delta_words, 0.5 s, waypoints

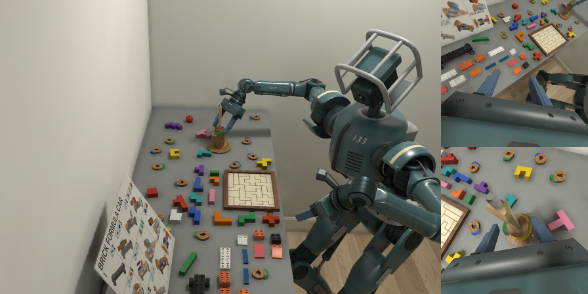R 35 1032 1948, -49 79 -38, -61 0 79, 67. L 276 877 1162, -49 71 51, 72 0 70, 62. Base. Camera 1135, 2 50 87, 100 -3 0

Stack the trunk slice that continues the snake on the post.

R left 6 up 71 away 3 tipaway 0 close 11 L right 0 cw 1 B500500500
